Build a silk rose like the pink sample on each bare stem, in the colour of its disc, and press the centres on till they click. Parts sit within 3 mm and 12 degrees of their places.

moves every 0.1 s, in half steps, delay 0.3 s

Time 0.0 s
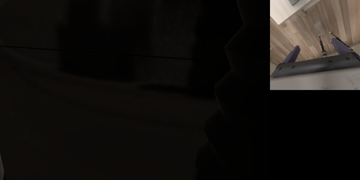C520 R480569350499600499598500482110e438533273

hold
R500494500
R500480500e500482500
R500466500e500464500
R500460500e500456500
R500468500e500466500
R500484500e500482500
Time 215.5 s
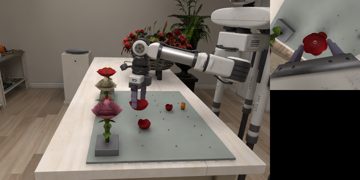C520 R507583454500600500539500592081e594542440

R461458588503494500500e446470537
R460460589500494500500
R458460591500494500500
R457462593500492500500
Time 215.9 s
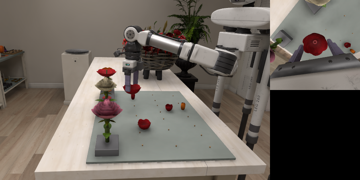C520 R497572476501600500534499594081e582537447

R455464589500492500500e442474559
R452466589500494500500e442472566
R452466589502494501500e442478569
R450470590502492501500e443482575
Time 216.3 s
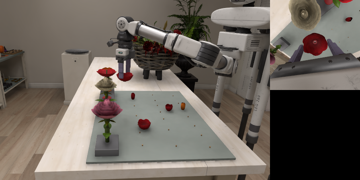C520 R488564495501600500528500596081e569531458

R446474587499492502500e443486585
R444478583499494502500e444490590
R443486575500494500500e449494594
R448498554500494500500
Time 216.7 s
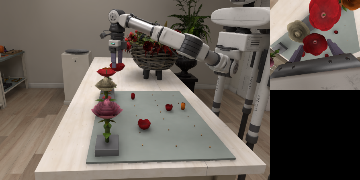C520 R478559512501600500524499597081e556527475

R456512533
R472520512499498502500
R489522502
R498514499
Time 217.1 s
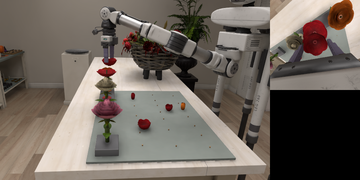C520 R467558524501600500520500598081e546527493

hold
R500500500
hold
R500502500
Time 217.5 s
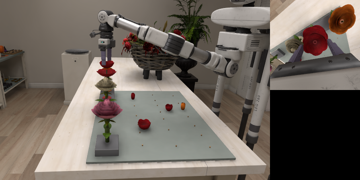C520 R466561525501600500520500598081e546529493

R497506500
R497510500
R497510500
R500510500
R500510500
